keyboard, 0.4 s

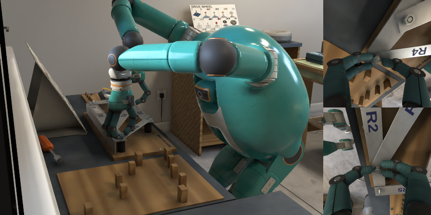R -102 448 1451, -1 100 0, -95 -1 -32, 17, tips 0 -17 130, 12 16 130, -12 17 131. L -113 448 1131, 0 100 0, 59 0 81, 17, tips 0 18 129, 12 -17 131, -12 -16 131. Base. Camera 504, 0 30 95, 100 -1 0

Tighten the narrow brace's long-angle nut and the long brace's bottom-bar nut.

R> d2 w3 q47 x1 L> w4 q46 l1
